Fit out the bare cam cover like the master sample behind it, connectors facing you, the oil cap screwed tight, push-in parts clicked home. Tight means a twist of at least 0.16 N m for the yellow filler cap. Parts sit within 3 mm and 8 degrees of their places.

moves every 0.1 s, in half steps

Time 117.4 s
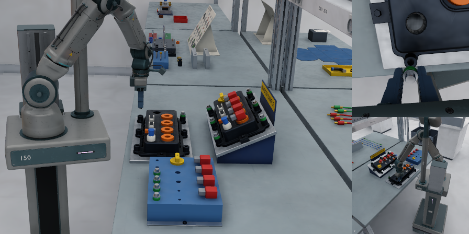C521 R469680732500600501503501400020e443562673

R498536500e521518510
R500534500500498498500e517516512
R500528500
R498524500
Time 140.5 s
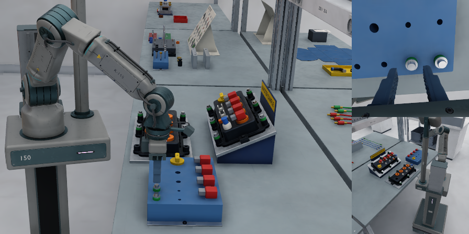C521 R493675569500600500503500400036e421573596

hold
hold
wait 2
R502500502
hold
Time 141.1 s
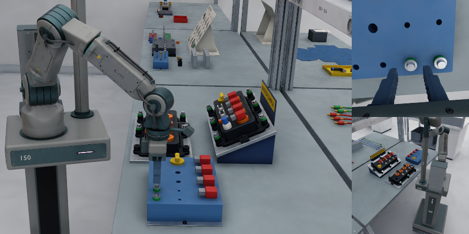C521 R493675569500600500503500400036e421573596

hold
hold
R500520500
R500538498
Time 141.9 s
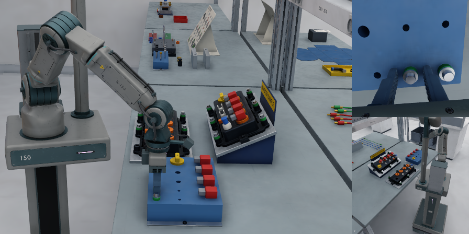C521 R493685569500600500503500400036e424577593

hold
R500498500500500500473
hold
hold
hold
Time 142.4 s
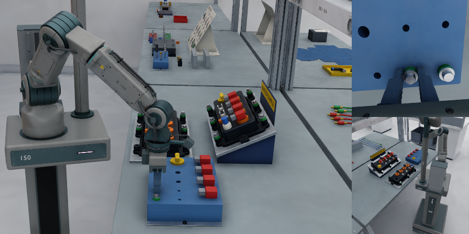C521 R493685569500600500503500400020e424577593

R498496500
R498484500
R500466504
R504452519
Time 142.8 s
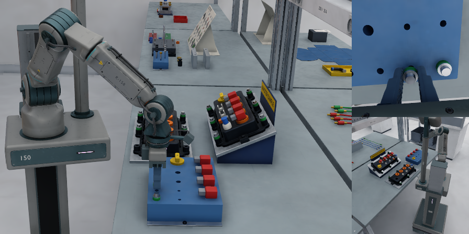C521 R493680569500600500503500400020e423575594

R510446537
R517456566
R522472589
R527488600
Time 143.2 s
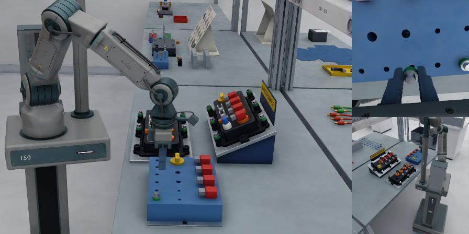C521 R497672584500600500503500400020e423568602

R527496602
R525500601
R525500601
R525500601e524494533
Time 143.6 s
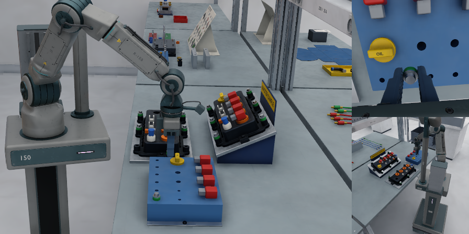C521 R502672606500600500503500400020e428565611

R525500601e527496531
R525500601e528496533
R527498602
R527500602
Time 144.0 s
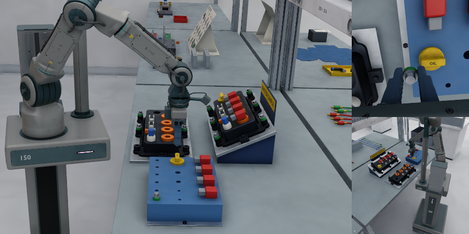C521 R508672628500600500503500400020e434564618

R527500602500500500500
R525504601
R525508599
R524518591
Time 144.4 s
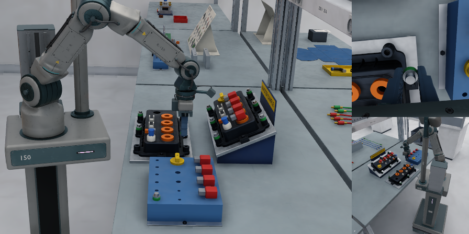C521 R513673650500600500503500400020e442565627

R521528579
R512530552
R505526525
R501516506
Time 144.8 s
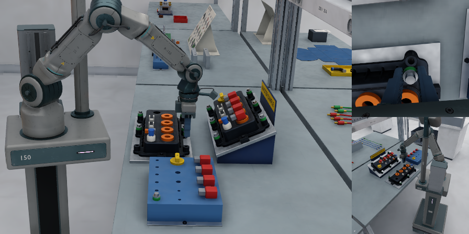C521 R516679659500600500503500400020e449569632

hold
R500500500
hold
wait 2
R498514498
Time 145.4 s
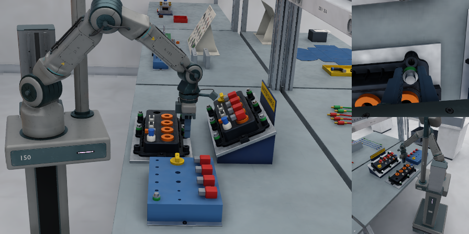C521 R516679659500600500503500400020e449569632

R496530498
R498536498
R500532498
R498528500
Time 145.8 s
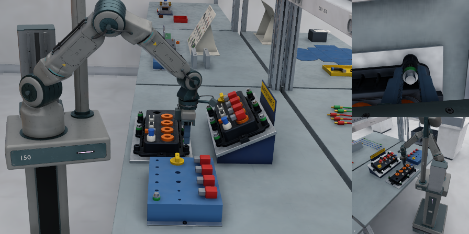C521 R515686659500600500503500400020e452572632

R498526500
R498524500
R498524500
R496522500
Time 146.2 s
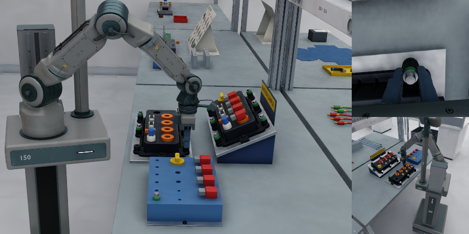C521 R516689659501600500503500400020e454574632

hold
hold
R496510500
R496502500500500502513e499504494
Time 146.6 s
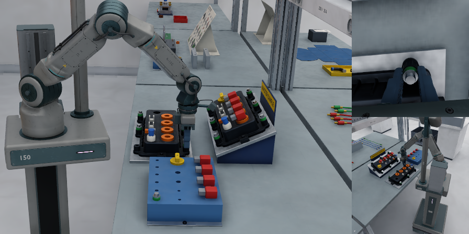C521 R516689659501600500503500400020e454573632

R496500500
hold
hold
R500496500
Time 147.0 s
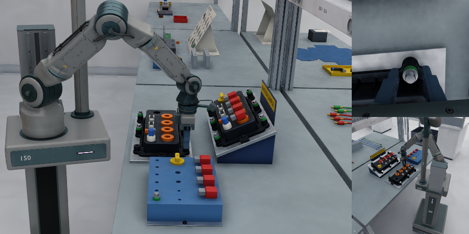C521 R515689659500600500503500400033e453574631

R500480500
R500460498500500500503
R496446481
R491442459
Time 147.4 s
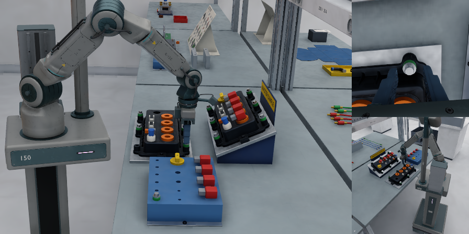C521 R515682657500600500503500400036e449570631

R484456428
R479474403
R476488391
R474496388
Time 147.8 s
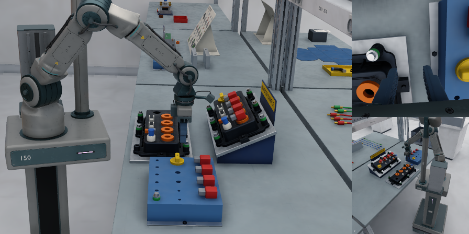C521 R511675639500600500503500400036e440566623

R474498388
R474498388
R476498389e467506450
R476498389
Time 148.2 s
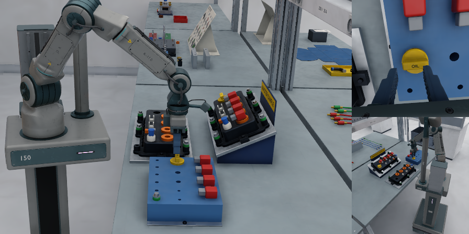C521 R506675615500600500503500400036e433566613

R474498388
R474498390
R476498391
R476498389
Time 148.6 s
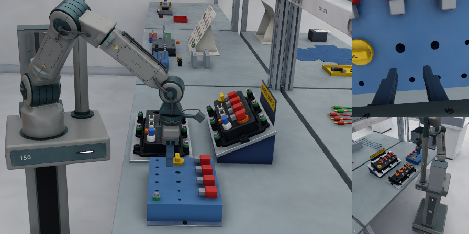C521 R501674591500600500503500400036e427569604

R476500389
R476500389
R476502393
R477502401
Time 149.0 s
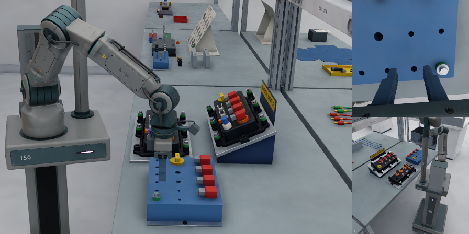C521 R496674567500600500503500400036e423574595

R484506428
R491508455
R496506481
R498502496
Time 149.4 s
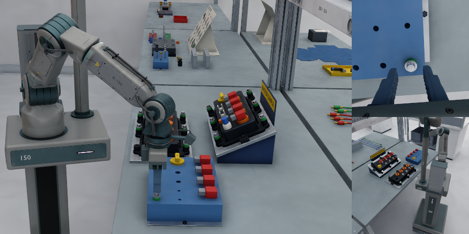C521 R493676556500600500503500400036e422578591

hold
hold
R500518500
R500536500
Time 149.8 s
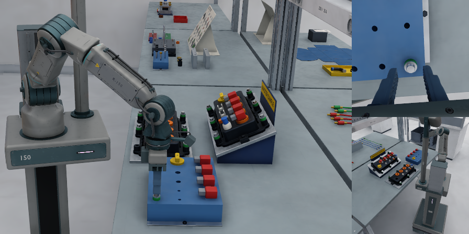C521 R493678556500600500503500400036e422579591

R500542500
R500534500
R500520500e499514488
R500508500e497508492
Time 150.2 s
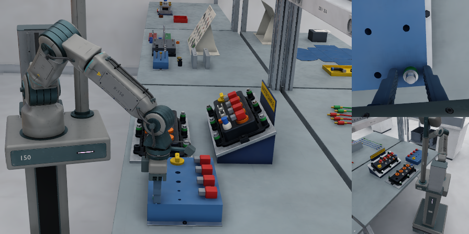C521 R494684556500600500503500400036e423582588

Re498502498
R498500500500500500473
hold
hold
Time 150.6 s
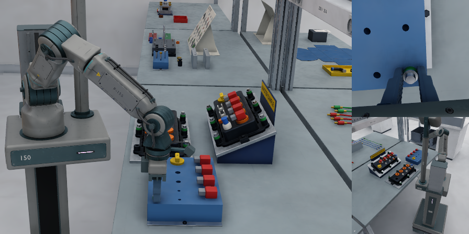C521 R493684556500600500503500400020e423582588

hold
R500496500
R500482502
R499466506
R495462528
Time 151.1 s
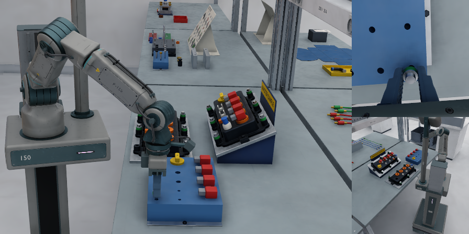C521 R493680557500600500503500400020e422580589

R488466553
R481476580
R477488598
R478496608
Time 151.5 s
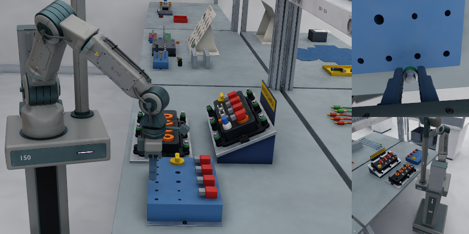C521 R490676572500600499503499400020e419570598

R477500610
R476502608
R476502608
R476500606
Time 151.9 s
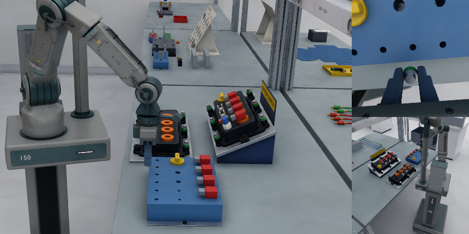C521 R484676598500600499503499400020e418561609

R478500608
R478502608
R476502608e497478546
R476502606
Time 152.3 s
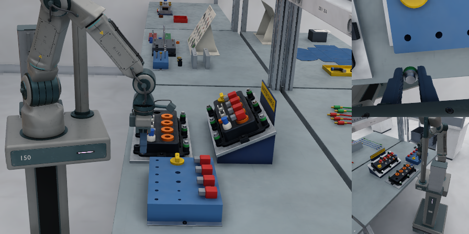C521 R479677621500600499503499400020e417555620

R476502606
R478502608
R478502608
R478504602
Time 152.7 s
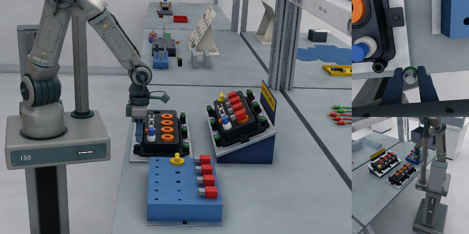C521 R474677644500600499503499400020e418552631

R479506592
R484508567
R489510541
R496506518
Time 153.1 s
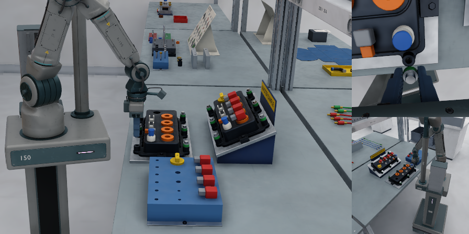C521 R471679657500600500503500400020e420551638

R499502506
hold
hold
R502516500
R504532500
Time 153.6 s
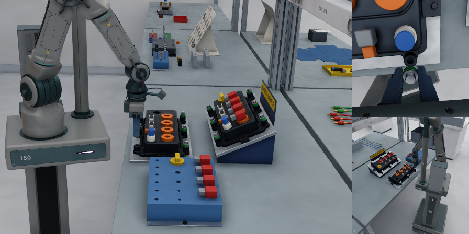C521 R471680657500600500503500400020e422551637

R504536500
R502532500
R498528500
R498526498
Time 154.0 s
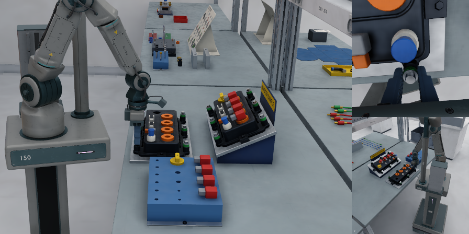C521 R472687657500600500504500400020e429555636

R500524500
R500522500
R500522500
hold
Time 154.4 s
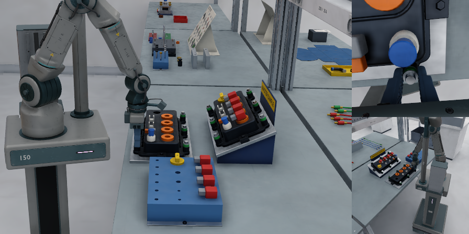C521 R472689657501600500503500400021e431556636

hold
hold
R498510500
R498502500500500500513
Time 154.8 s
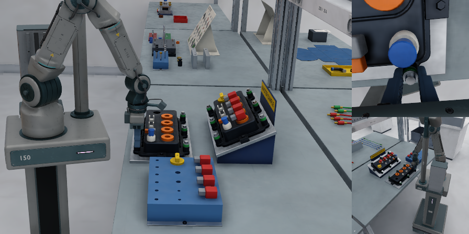C521 R472689657500600500503500400020e431556636

R498500500
hold
hold
R502496500
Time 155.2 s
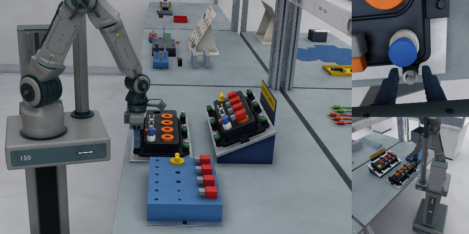C521 R472689657500600500504500400033e430556636

R502482500
R500464500500500500511
R502438496
R509418493
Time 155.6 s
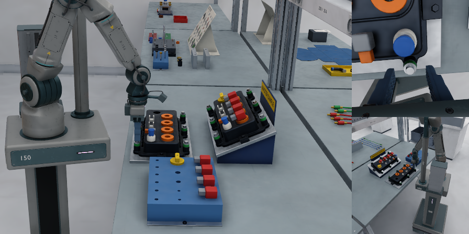C521 R472680657501600500504500400044e423552637

R524414483
R540424470
R559446456e499504474
R575470446e530520453
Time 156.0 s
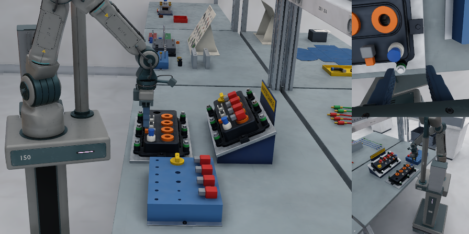C521 R482665650501600500504500400044e415549637

R583490439
R585500439
R583502439
R584504437
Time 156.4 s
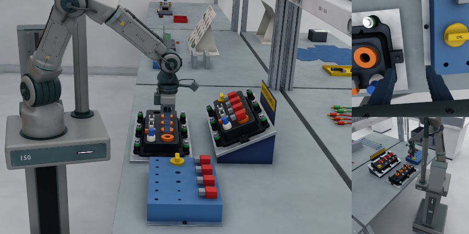C521 R500665637500600500504500400044e426556626

R584504437
R585506439
R583508439
R581514441
